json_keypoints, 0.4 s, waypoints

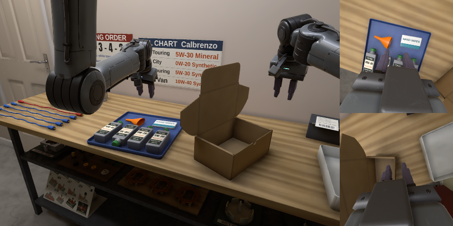R 404 -178 246, 35 -7 -93, -30 -95 -4, 30. L 442 333 184, 42 14 -90, 6 -99 -13, 40. Base. Camera -361 -62 468, 87 31 -39, 34 -94 0
{"right": {"points": [361.8, -169.6, 358.4, 411.3, -154.5, 247.3, 396.5, -202.1, 245.4]}, "left": {"points": [391.8, 316.2, 291.2, 444.0, 303.2, 179.8, 440.5, 362.5, 187.3]}, "base": [0.0, 0.0, 0.000]}

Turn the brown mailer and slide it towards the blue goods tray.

{"right": {"points": [337.6, -114.8, 232.8, 350.1, -93.2, 112.8, 325.3, -136.5, 112.8]}, "left": {"points": [391.9, 316.1, 291.2, 444.1, 303.0, 179.8, 440.6, 362.3, 187.3]}, "base": [0.0, 0.1, 0.000]}
